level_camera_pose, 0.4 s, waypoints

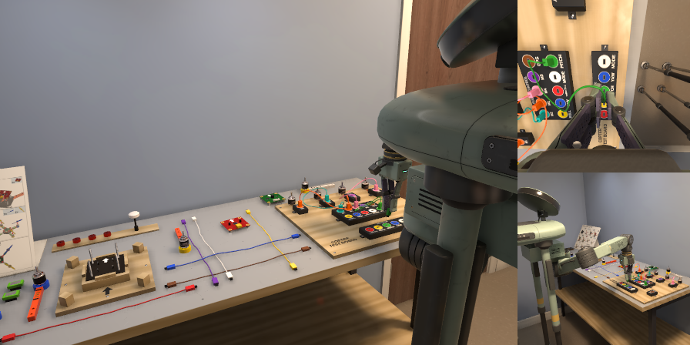R 380 446 983, 0 100 0, 38 0 -93, 7. Base. Camera 539, -1 31 95, 100 5 0
R595611496500600500538500407007 B500500500

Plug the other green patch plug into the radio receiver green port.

R595614496515599506538500407005 B501500500
